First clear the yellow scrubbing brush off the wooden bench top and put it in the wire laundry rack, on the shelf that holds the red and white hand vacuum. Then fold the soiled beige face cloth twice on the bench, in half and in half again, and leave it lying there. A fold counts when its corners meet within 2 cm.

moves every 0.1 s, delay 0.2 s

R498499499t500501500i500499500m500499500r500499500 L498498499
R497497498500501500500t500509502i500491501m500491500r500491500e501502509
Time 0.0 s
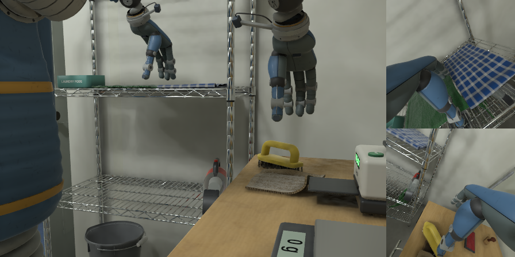C506 R563511499500600500546500589154t526483696i537667699m507668700r478668694e505357422 L465484620500600500454500411153t526517696i537333698m507332700r478331694e344383569

R495494495500504500500t500511502i500487501m500488500r500488500e497498507
R490489491500508500500t500516501i500486501m500488500r500488500e489492507
R486485486500512499500t500512500i500488500m500488500r500488500e476483521
R483488484500515500500t500510500i500489500m500488500r500488500e464480548
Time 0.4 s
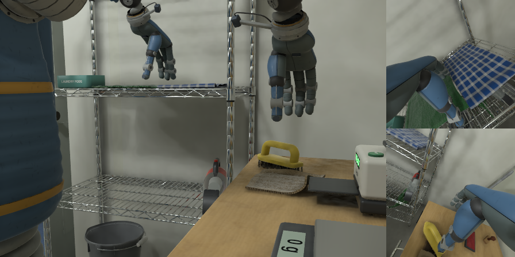C506 R563510499499600500548500588139t527492698i537655700m507658700r478658694e504357422 L466484620500600500454500411153t526517696i537333699m507332700r478331694e344383569

R483497483499517499500t500511500i500489500m500488500r500488500
R484511485499518500500t500511500i500488500m500488500r500488500
R487522488499518500500t500510500i500489500m500488500r500488500
R491525490499515501500t500509500i500489500m500488500r500488500 L500499499
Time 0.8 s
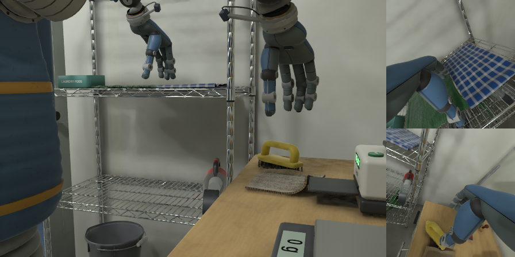C506 R558507494500600501562499578109t527507698i537641700m507643700r478644694e492349434 L465484620500600500454500411153t526517696i537333698m507332700r478331694e344383569

R494522492498512501500t500509500i500488500m500488500r500488500
R496513495t500509500i500489500m500488500r500488500
R496505497499504500500t500509500i500495500m500495500r500495500
Rt500509500i500496500m500495500r500495500
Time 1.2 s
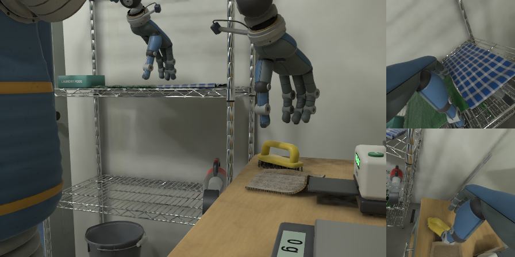C506 R556515491500600501575500566082t527519698i537626700m507628700r478628694e484352457 L466484620500600500454500411153t526517696i537333699m507332700r478331694e345383569

Rt500502500i500496500m500498500
Rt501512498i500490499m500494499 L498499500
Rt500502500i500498500m500499500
Rt500512498i500496499m500496499
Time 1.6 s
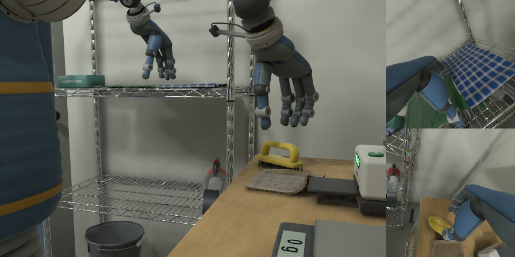C506 R556515490500600500576500564068t527527698i537620700m507622700r478622694e483354462 L465484620500600500454500411153t526517696i537333698m507332700r478331694e344383568

Rt499496500i500505500m500501500
R498497499i500504500 L498498499
R497496498m500502501
Rt500497501
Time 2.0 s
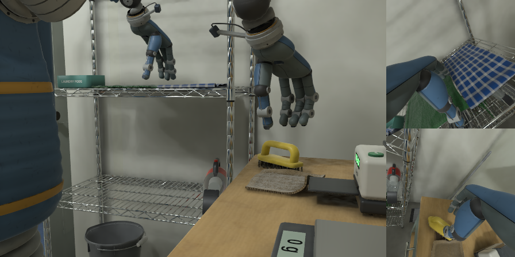C506 R556516491500600500576500565059t527533697i537617699m507619699r478622694e483354462 L466484620500600500454500411153t526517696i537333698m507332700r478331694e345383569

hold
hold
hold
R499508499t500502500r500495500
R498517498500499500500t501510499i500496500m500497499e515518518
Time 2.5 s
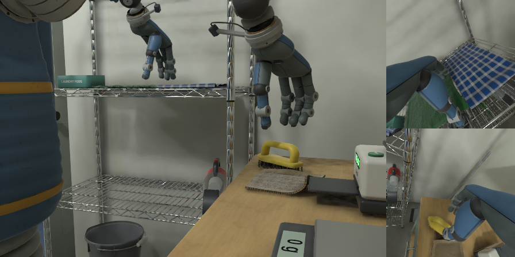C506 R555515490500600500576500565066t526528698i537620699m507621700r478622694e482353461 L465484620500600500454500411153t526517696i537333699m507332700r478331694e345383569

R498528498t500504500i500497500m500496500r500497500e520527527
R498533498t500508499i500496500m500497500r500499500e522531530
R499532498t501517497i500490499m500494499e521531529
R498526498t500502500i500499500m500499500e517527525
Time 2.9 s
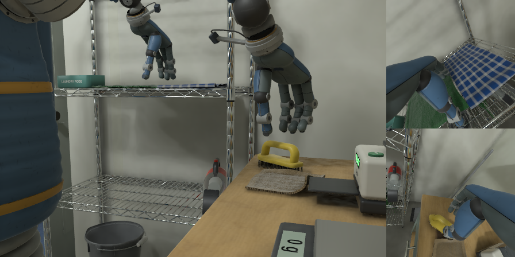C506 R555521490500600500576500565057t527534698i537617699m507618699r478617694e485357465 L465484620500600500454500411153t526517696i537333699m507332700r478331694e345383569

R498516499t500494501m500499500e511519517
R498506499t499489502e507511510
Re504506505
hold
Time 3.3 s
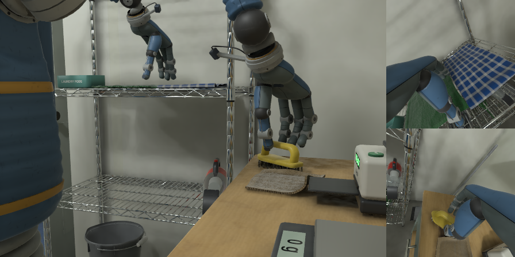C506 R555530490500600500576500565052t527537698i537615699m507616699r478617694e490365473 L466484620500600500454500411153t526517696i537333698m507332700r478331694e344383569

hold
hold
Rt500506500i500496500m500495500r500495500
hold
Rt500506500i500496500r500495500
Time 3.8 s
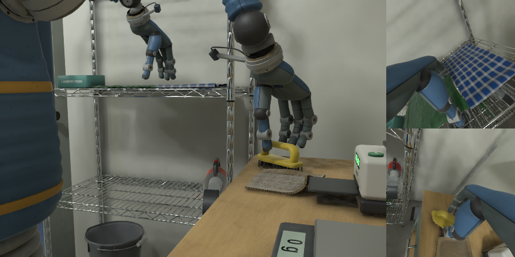C506 R555530490500600500576500565055t526534698i537616699m507615699r478617694e490365474 L465484620500600500454500411153t526517696i537333698m507332700r478331694e344383569

Rt500505500i500496500m500495500r500495500
Rt500504500i500496500r500495500
Rt500504500i500496500m500495500r500495500
Rt500504500i500496500m500495500r500495500
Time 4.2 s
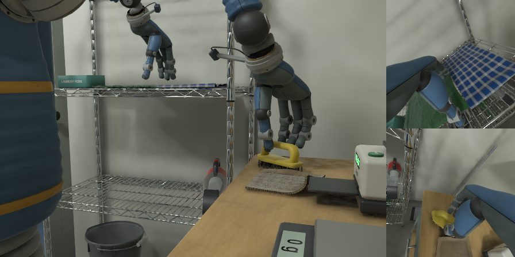C506 R555530490500600500576500565040t527543698i537609699m507608699r478609694e490365474 L465484620500600500454500411153t526517696i537333698m507332700r478331694e345383569

Rt500504500i500496500m500495500r500495500
Rt500504500i500496500m500495500r500495500
Rt500504500i500496500m500495500r500495500
Rt500505500i500496500m500495500r500495500
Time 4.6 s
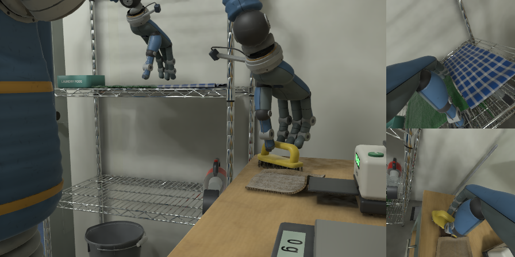C506 R555530490500600500576500565030t527547698i537605699m507602699r478603694e490365474 L465484620500600500454500411153t526517696i537333698m507332700r478331694e345383569

Rt499505500i500496500m500495500r500495500
Rt499505500i500496500m500495500r500495500
Rt500501500i501500500m499500500
Rt501508498i500497499m500499499
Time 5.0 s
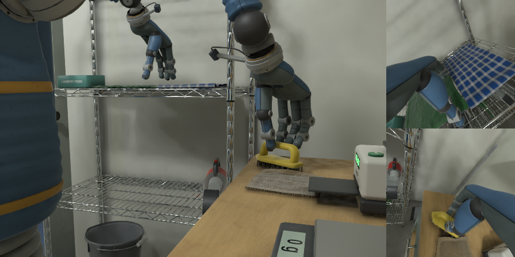C506 R555530490500600500576500565022t527551698i537601700m507597700r478597694e490365474 L465484620500600500454500411153t526517696i537333698m507332700r478331694e345383569

Rt502516495i500493498m500497498
Rt502521493i499489496m501494497
hold
Ri500487496m500492497r500499500
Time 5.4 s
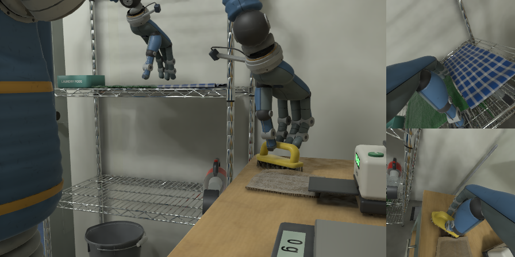C506 R555530490500600500576500565019t527554698i537601699m507597699r478595694e490365474 L465484620500600500454500411153t526517696i537333698m507332700r478331694e345383569

Ri500487497
hold
hold
hold
R499489499
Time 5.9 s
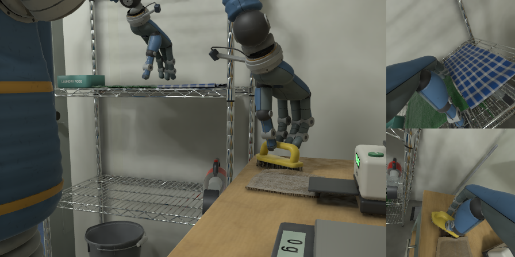C506 R555530490500600500576500565018t527554697i537600700m507597699r478594694e490365474 L465484620500600500454500411153t526517696i537333699m507332700r478331694e345383569

R496481501499499500500e493488489
R486473510499495500500e485481487
R471473520500491500500e479479489
R457479532500485500500e476485499
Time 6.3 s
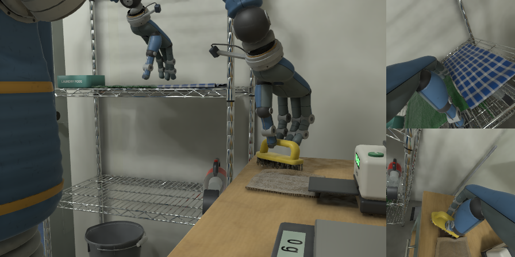C506 R555527490500600500576500566018t527554697i537600700m507597699r478594694e489364472 L466484620499600500454500411153t526517696i537333698m507332700r478331694e345383569

R448487539500482499500e476491508
R443494543500480500500e478496513
R441497544500479500500e479498513
R441497544500479501500e481499511
